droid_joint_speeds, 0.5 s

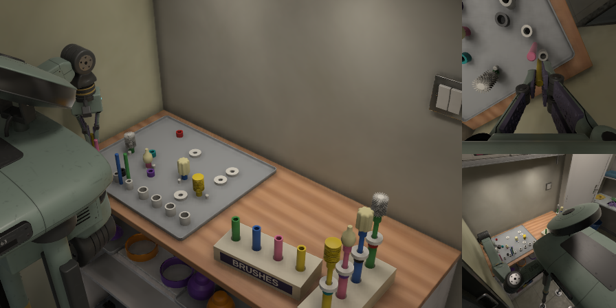R joints -105 106 74 101 71 101 123, 521 371 92, 0 0 -100, -83 56 0, 8. Torso joints 591. Base. Camera -240 -874 993, 60 56 -57, 67 -74 -2

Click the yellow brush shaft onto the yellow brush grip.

[0.06, 0.15, -0.14, -0.17, -0.14, 0.16, 0.01, 1.00, 0.000, 0.000, 0.000, 0.000]
